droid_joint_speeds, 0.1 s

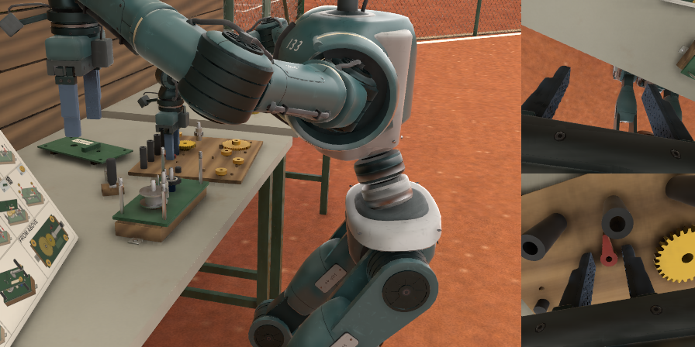R joints 83 69 -101 97 -95 73 38, 438 -391 22, -1 -1 -100, -15 -99 1, 31. L joints 118 62 -92 101 -72 110 -138, 417 322 317, 0 0 -100, 0 -100 0, 80. Torso joints 347. Base. Camera 118 1154 559, 5 -93 -35, -100 -6 2

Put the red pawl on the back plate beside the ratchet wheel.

[-0.01, 0.00, 0.00, 0.00, -0.01, -0.01, 0.00, 1.00, 0.00, 0.00, 0.00, 0.00, 0.00, 0.00, 0.00, 0.27, 0.000, 0.000, 0.000, 0.00]
